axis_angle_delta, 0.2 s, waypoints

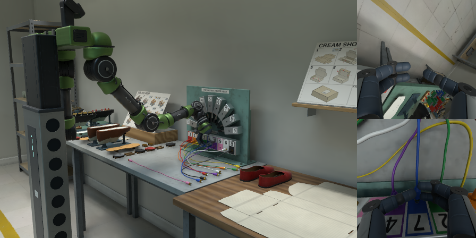R 712 -284 73, 12 6 -99, -9 99 5, 3, tips 0 -9 126, 12 10 130, -12 12 131. L 142 703 141, -13 45 -88, -45 76 46, 23, tips 0 20 130, 12 -19 130, -12 -19 130. Base. Camera -634 -1623 564, 64 75 -17, 76 -65 -1

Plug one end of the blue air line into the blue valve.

right position: 0.9 0.0 -0.1; rotation: -0.91 -0.35 0.22 0.1; gripper: 0.0; thumb: 0.0 1.5 -1.0; index: 0.0 -1.5 -0.9; middle: 0.0 -1.6 -1.0
left position: 0.0 0.0 0.0; rotation: -0.70 0.71 0.06 0.1; gripper: 2.3; thumb: 0.0 0.0 0.0; index: 0.0 0.0 0.0; middle: 0.0 0.0 0.0
base: 0.0 0.0 0.0
